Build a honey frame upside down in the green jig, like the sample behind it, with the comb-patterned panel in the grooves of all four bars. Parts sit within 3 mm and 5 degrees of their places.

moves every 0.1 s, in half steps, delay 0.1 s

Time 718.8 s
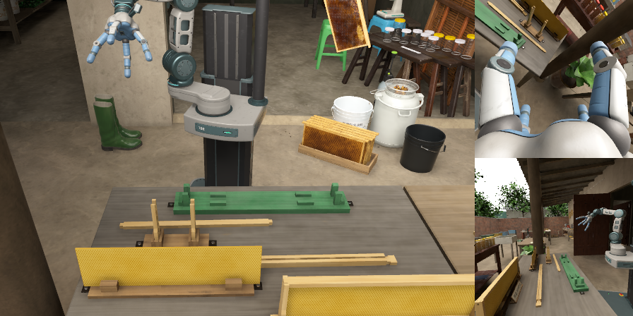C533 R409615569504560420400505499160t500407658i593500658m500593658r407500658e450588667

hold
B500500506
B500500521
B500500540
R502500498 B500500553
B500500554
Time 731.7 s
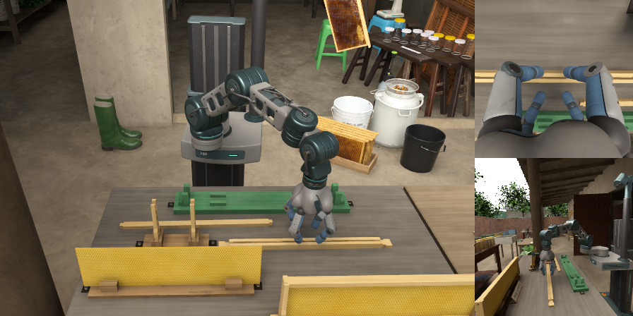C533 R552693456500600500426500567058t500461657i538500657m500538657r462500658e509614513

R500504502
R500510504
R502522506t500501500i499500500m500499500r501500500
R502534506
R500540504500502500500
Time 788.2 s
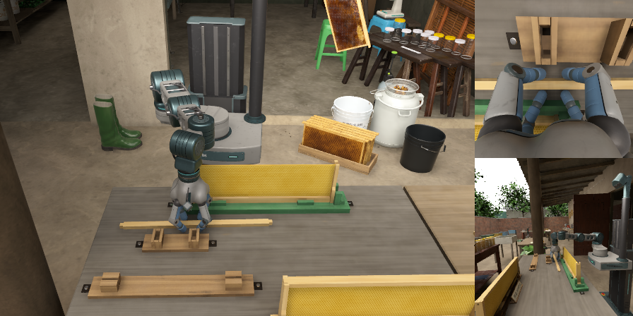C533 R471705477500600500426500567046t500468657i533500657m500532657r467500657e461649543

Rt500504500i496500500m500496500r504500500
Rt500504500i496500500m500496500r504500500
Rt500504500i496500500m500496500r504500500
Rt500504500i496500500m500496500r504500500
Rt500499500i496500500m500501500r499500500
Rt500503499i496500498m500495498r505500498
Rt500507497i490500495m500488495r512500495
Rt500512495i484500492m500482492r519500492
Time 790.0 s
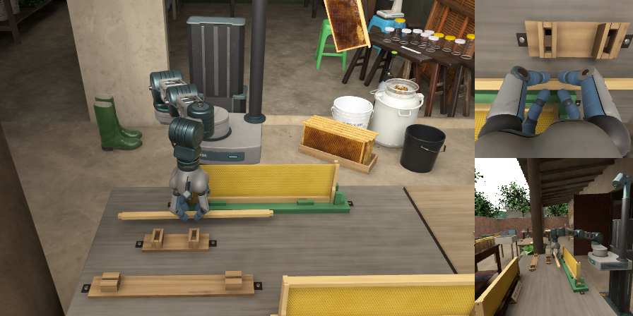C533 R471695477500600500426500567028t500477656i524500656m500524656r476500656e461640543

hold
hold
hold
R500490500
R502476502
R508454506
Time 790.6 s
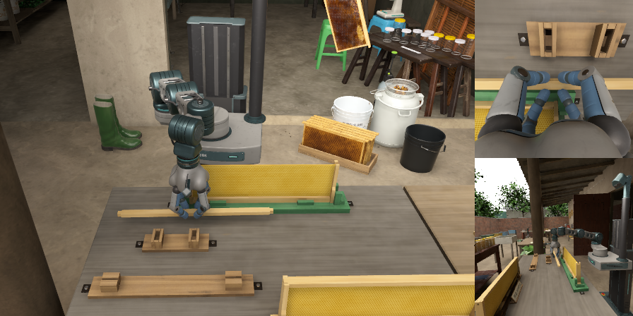C533 R471693477500600500426500567028t500477656i524500656m500524656r476500656e461638543

R518434510
R536420517
R555416527
R573422536
R583434542
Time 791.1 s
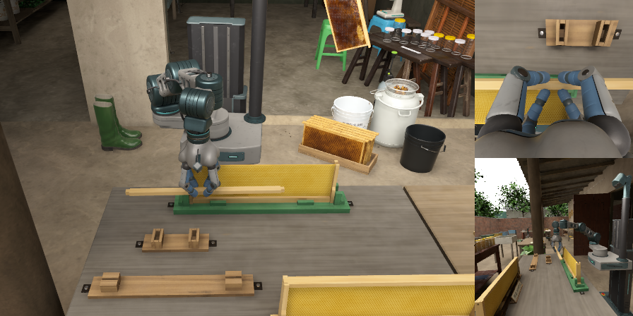C533 R480675481500600500426501567028t500477656i524500656m500524656r476500656e462621546

R589446546502502500500
R591454548
R595464548
R595472548500502498500
R587482544
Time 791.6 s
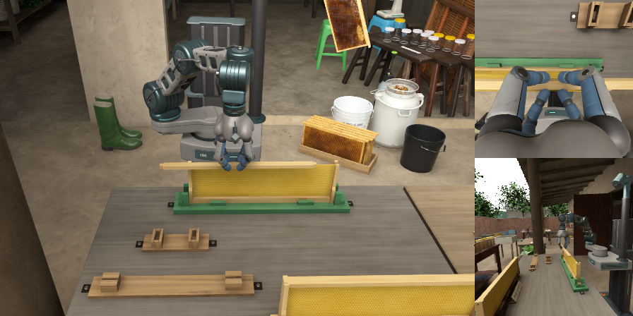C533 R506662495501600500427501568028t500477656i524500656m500524656r476500656e471606551

R573490538500500498500
R555500527500500498500
R538508519500500498500
R520512510
R508512504
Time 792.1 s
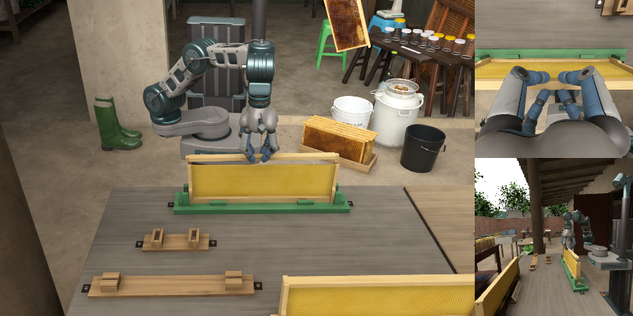C533 R519661501502600499427502569028t500477656i524500656m500524656r476500656e477606552

hold
hold
hold
R500502500
R500508500
R500510500
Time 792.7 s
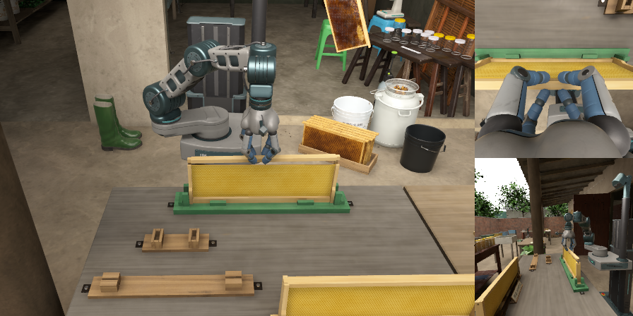C533 R520663502502600499427502569028t500477656i524500656m500524656r476500656e478608552

R500510500
R500510502498500498500
R498510502
R496508500
R496506498
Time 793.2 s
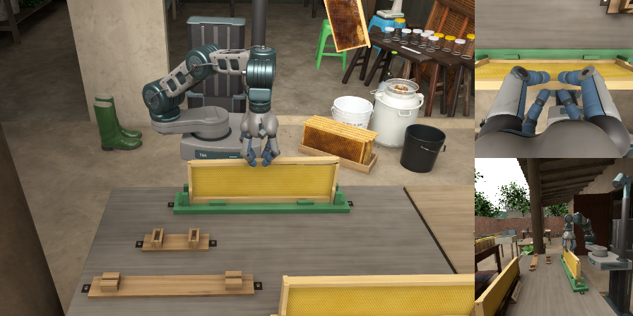C533 R520666502503600499427503569028t500477656i524500656m500524656r476500656e479612554

R498506500500500502500
R500506502500500504500e498498502
R504508500e500500502
R502508500502500502500
R502506500
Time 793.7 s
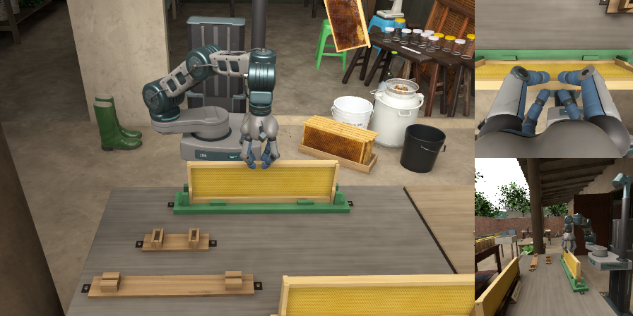C533 R520668502501600499427502569028t500477656i524500656m500524656r476500656e479612554

R500508498
R500508500
R500500500
hold
hold
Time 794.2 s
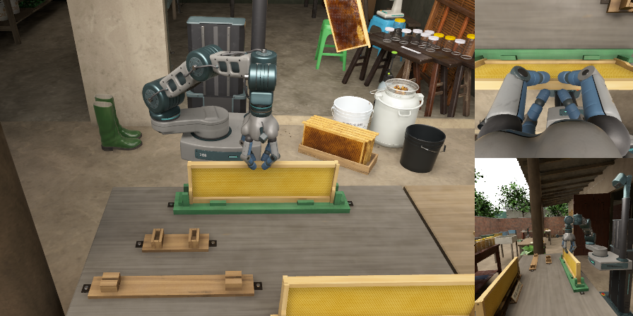C533 R520668502501600499427501569028t500477656i524500656m500524656r476500656e479613554

hold
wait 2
Rt500509496i487499494m500486494r514499494
Rt500504499i494500498m500494498r506500498
Rt500499500i501500500m500501500r499500500
Rt500497500i503500500m500502500r498500500
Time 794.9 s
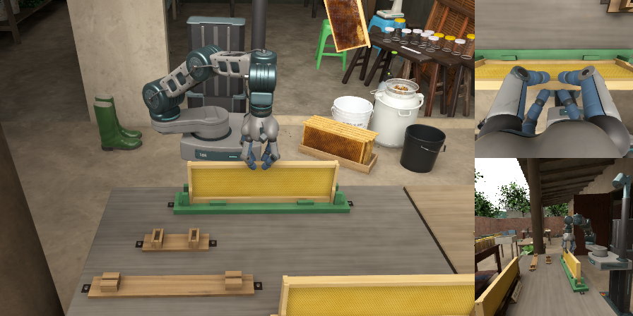C533 R520668502501600499427501569029t500476657i524500656m500524657r475500657e479613553

Rt500496500i504500500m500504500r496500500
Rt500496500i504500500m500504500r496500500
hold
Rt500498500m500502500
Rt500497500i503500500m500503500r497500500
R500494500t500485501i515500501m500515501r485500501
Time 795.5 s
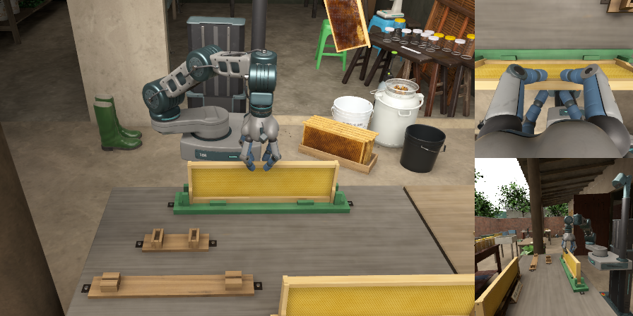C533 R520668502501600499427501569040t500470657i530500657m500530657r470500657e479613553

R500484500t500474501i526500501m500526501r474500501
R500468500498500498500t500475500i526500500m500526500r475500500
R498450496494500496500i517500500
R498432490486500494500
R500422480478500493500m500503500
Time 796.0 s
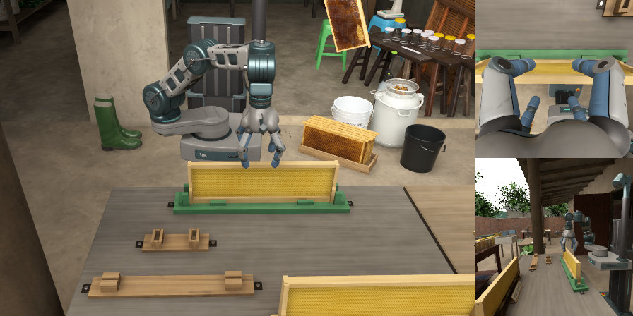C533 R520658501503600495427506568098t500441657i558500658m500558657r442500657e476605554

R499426478476500491500r498500500
R500438480478500491500
R500452486484500494500
R500462490490500496500
R500474494494500498500
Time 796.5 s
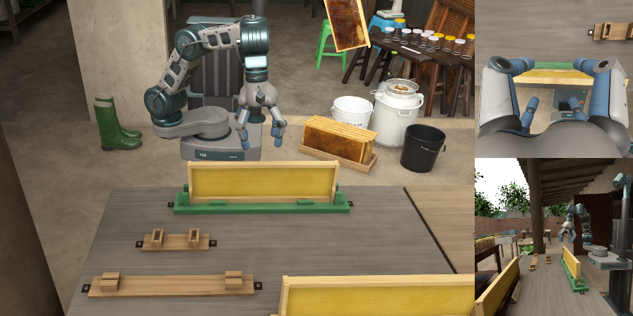C533 R520644496510597479428522566100t500441657i559500658m500560657r441500657e471598557

R500484498
R500492500498500500500
hold
hold
hold
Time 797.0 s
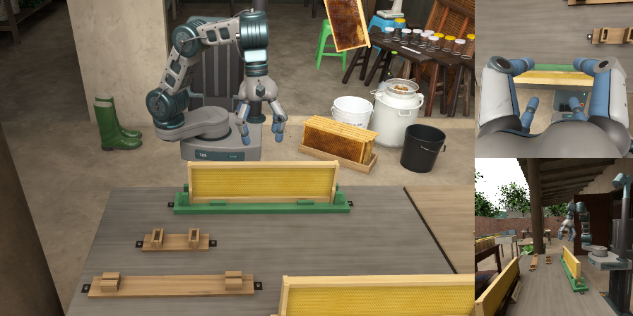C533 R520641495511597476428524566100t500441657i559500658m500560657r441500657e470595556

hold
hold
hold
hold
hold
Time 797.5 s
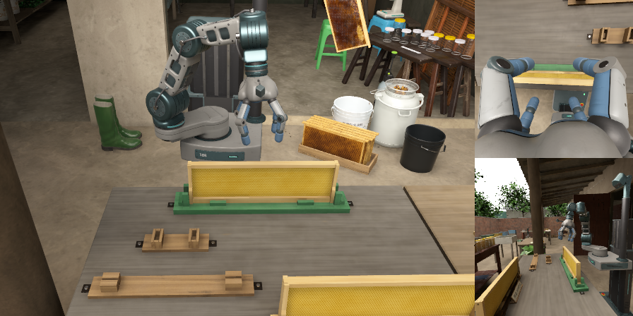C533 R520641495510597477428524566100t500441657i559500658m500560657r441500657e470595556

hold
hold
hold
hold
hold
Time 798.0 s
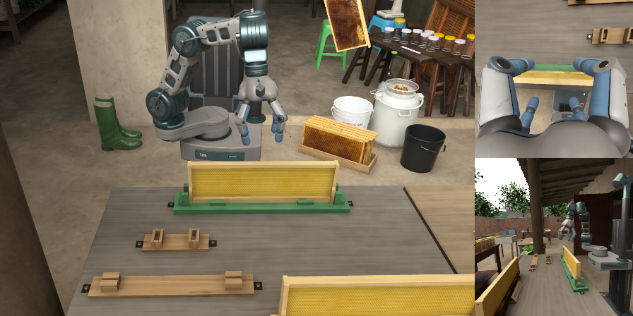C533 R520641495510597477428524566100t500441657i559500658m500560657r441500657e470595556

done
